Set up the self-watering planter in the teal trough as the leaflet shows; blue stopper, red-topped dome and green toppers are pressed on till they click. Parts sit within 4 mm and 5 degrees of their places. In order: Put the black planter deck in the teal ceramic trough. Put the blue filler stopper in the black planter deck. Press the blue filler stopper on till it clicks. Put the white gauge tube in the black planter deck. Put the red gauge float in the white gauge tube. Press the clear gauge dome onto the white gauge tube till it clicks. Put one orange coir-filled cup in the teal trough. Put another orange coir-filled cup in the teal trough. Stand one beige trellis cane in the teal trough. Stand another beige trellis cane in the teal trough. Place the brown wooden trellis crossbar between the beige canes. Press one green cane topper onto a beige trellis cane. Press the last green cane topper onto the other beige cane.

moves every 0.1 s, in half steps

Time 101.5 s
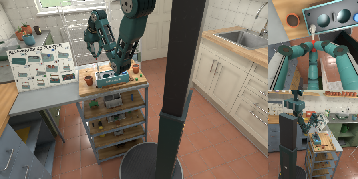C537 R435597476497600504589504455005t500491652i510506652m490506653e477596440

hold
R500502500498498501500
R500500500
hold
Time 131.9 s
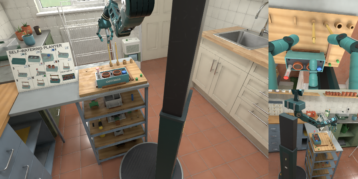C537 R444598546500600500599500485065t500459652i535520652m465520653e480562484

hold
R499524498t500502500i498499500m502499500
R500550497t500507500i493496500m507496500
R500570497t500511500i490494500m511494500
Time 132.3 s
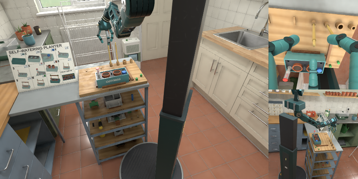C537 R444603546500600500599500485060t500462652i533519652m467519653e480564483

R500570500t500511500i490494500m511494500
R500574500t500511500i490494500m510494500
R500568500t500502500i496498499m504498499
R500556500t500507498i491495497m509495497
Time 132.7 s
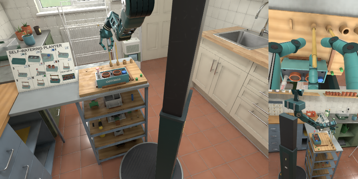C537 R444618546500600500599500485034t500474652i522513652m478513653e481567481

R500540500t500503500i497498500m502499500
R500520500t500504499i496498499m504497499
Rt500499501i502501501m499501501
Rt500501500i498499500m502499500
